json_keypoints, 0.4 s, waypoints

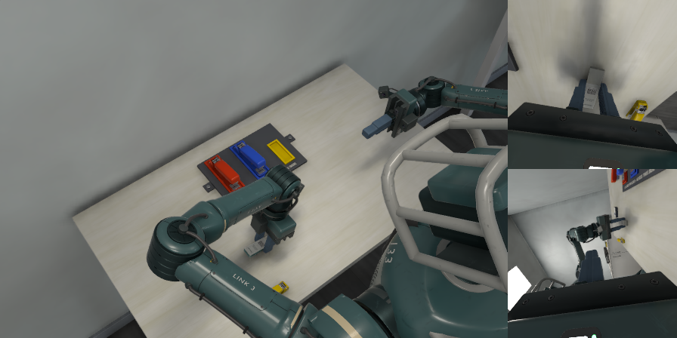R 416 -206 166, 0 100 -1, 1 -1 -100, 0. L 395 113 17, 0 22 -98, -100 1 0, 24. Base. Camera -68 467 1124, 47 -34 -81, -59 -81 -1
{"right": {"points": [415.6, -325.8, 166.3, 415.8, -205.7, 175.5, 416.1, -205.8, 155.5]}, "left": {"points": [395.1, 87.0, 133.6, 372.8, 113.7, 16.7, 416.8, 113.3, 16.5]}, "base": [0.0, 0.0, 0.000]}

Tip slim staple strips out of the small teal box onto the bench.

{"right": {"points": [415.8, -325.7, 166.3, 415.9, -205.7, 175.5, 416.2, -205.8, 155.5]}, "left": {"points": [395.2, 90.6, 132.4, 373.3, 117.5, 15.5, 416.3, 117.2, 15.3]}, "base": [-0.1, 0.0, 0.000]}
